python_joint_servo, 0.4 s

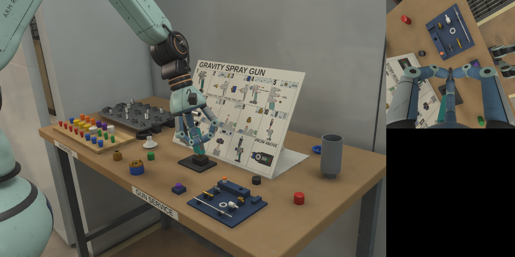R joints 15 23 115 -35 33 -107, 405 -208 904, 0 -37 -93, -52 80 -31, 10, tips 0 -13 131, 11 6 132, -12 6 131. Torso joints 260. Base. Camera -170 -836 1268, 62 70 -35, 73 -68 -7
arm.servo_j([0.267, 0.400, 2.006, -0.615, 0.582, -1.860])
arm.gripper.move(0.010)
arm.move_thumb(0.000, -0.013, 0.131)
arm.move_index(0.011, 0.006, 0.132)
arm.move_middle(-0.012, 0.006, 0.131)
torso.move(0.260)
base.move(0.000, 0.000, 0.000)

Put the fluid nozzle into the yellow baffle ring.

arm.servo_j([-0.145, 0.355, 2.096, -0.959, 0.968, -1.771])
arm.gripper.move(0.000)
arm.move_thumb(0.000, -0.003, 0.124)
arm.move_index(-0.006, -0.002, 0.119)
arm.move_middle(0.005, -0.002, 0.119)
